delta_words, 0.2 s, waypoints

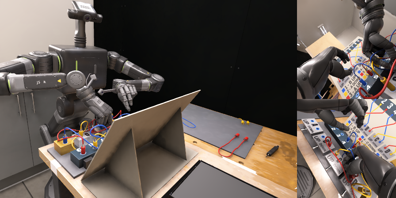R -166 365 698, -5 98 19, 98 9 -20, 0, tips 19 41 124, 23 51 125, 6 54 125, -11 43 56, -22 42 51. L -64 279 729, 42 55 -72, -6 81 58, 26, tips 15 -26 125, 23 -68 126, 7 -67 126, -10 -41 66, -22 -39 59. Base. Camera 1292, 3 32 95, 100 -8 0

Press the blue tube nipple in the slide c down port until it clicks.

R down 1 near 1 tipaway 0t499521491i498490495m499488494r500500500l501500500 L left 2 down 4 near 2 tipnear 1 tipright 3 open 1t500500500i500500500m500501500r500500500l500500500 B500500500
